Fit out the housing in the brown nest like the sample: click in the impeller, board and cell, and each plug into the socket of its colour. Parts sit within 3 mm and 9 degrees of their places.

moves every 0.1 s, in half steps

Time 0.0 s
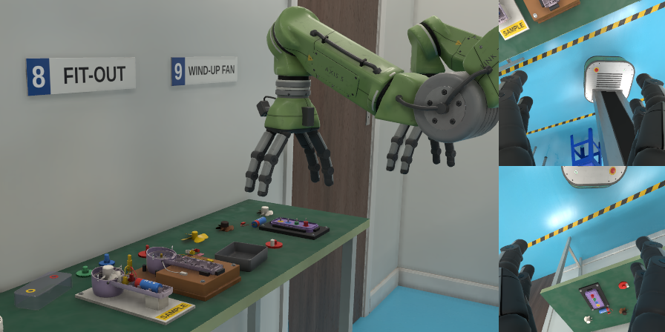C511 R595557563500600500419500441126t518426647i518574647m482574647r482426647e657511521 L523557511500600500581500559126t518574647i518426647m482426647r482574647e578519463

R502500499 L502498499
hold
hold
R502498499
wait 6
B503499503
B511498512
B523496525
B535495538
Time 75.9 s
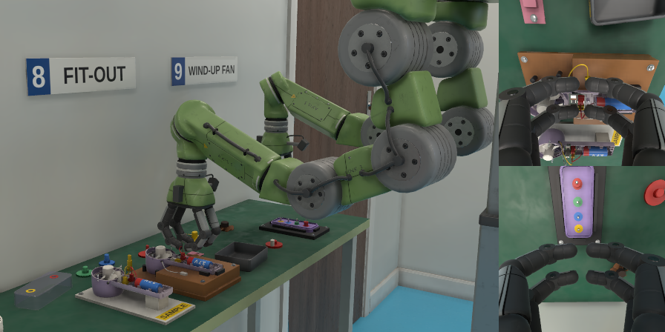C511 R522588631500600500449500414009t518488630i518513630m482512630r482488631e582545588 L475599543497600496585500448005t518511631i518489630m482489630r482511630e537557500

hold
Lt500497499i500502500m500503500r500497500
Lt500495499i500505500m500505500r500495500
Lt500495500
Lt500496500i500505500m500505500r500495500
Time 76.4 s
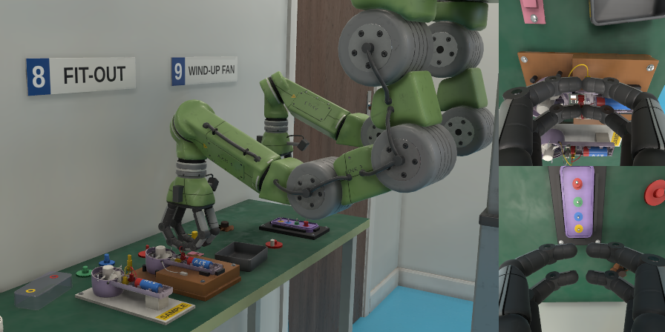C511 R522588631500600500449500414009t518488630i518513630m482512630r482488631e582545588 L475599543497600496585500448000t518506631i518493631m482493631r482507631e536557500

Lt500496500i500505500m500505500r500495500
L502502499t500496500i500506500m500505500r500495500
L503504498t500495499i500506499m500506499r500494499
L503508498t500497498i500505497m500504497r500496497
L503514498t500492493i500513490m500513491r500487491
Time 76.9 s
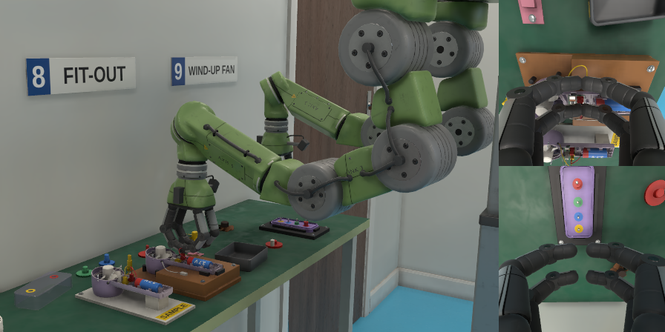C511 R522588631500600500449500414009t518488630i518513630m482512630r482488631e582545588 L476600543497600496585500448000t518505632i518493633m482495632r482506632e537557500

L502518499t500486489i500522483m500521484r500479484
L502520499t500482485i500526478m500526479r500474479
L502526499i500526479m500525481
L503530498t500483486r500475482
L502532496t500484487
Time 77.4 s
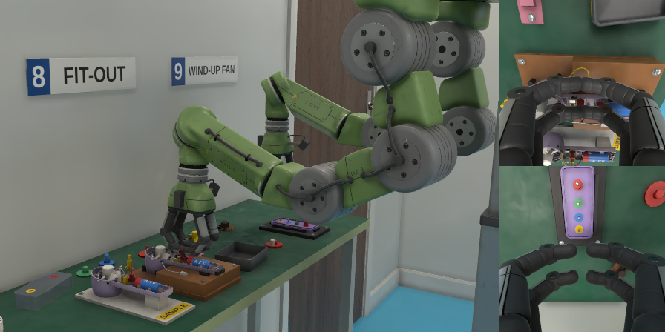C511 R522588631500600500449500414009t518488630i518513630m482512630r482488631e582545588 L475602543495600496585502448000t518504631i518494631m482496628r482506629e537559500

L503534498m500524484
hold
Lr500474484
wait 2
L505518496t500486489i500523482m500521488r500477487
L504504495t500495494i500512490m500510495r500487494
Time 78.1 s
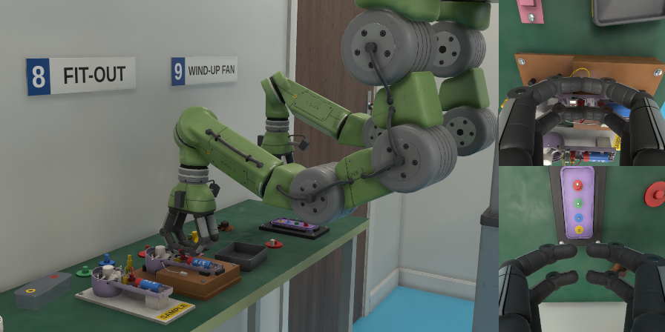C511 R522588631500600500449500414009t518488630i518513630m482512630r482488631e582545588 L475602543495600495585502448000t518504631i518494631m482496628r482506628e537559500

L504484492504506495500t500505499i500499498m500497501r500501501
L506466488505514496500t500508500i500493499m500492502r500507502
L509462478512536499500t500507501i500493500m500491502r500508501
L513474468518560497500m500492502r500507501
L511486462521572495500m500497501r500502501
